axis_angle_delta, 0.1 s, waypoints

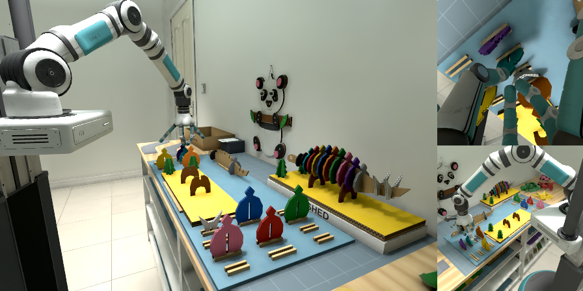R 411 512 118, 0 0 -100, 29 -96 0, 14, tips 0 -15 146, 111 -36 131, 9 12 146, -8 12 146, -112 -36 130. Base. Camera 435 -670 371, 12 97 -22, 99 -13 -1

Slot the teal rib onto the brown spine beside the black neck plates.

position: 0.0 0.0 -0.2; rotation: -0.11 -0.35 -0.93 0.5; thumb: 0.0 0.0 0.0; index: 0.2 -0.1 -0.1; middle: 0.1 0.0 -0.1; ring: 0.0 0.0 -0.1; little: 0.0 0.0 0.0
base: 0.0 0.0 0.0
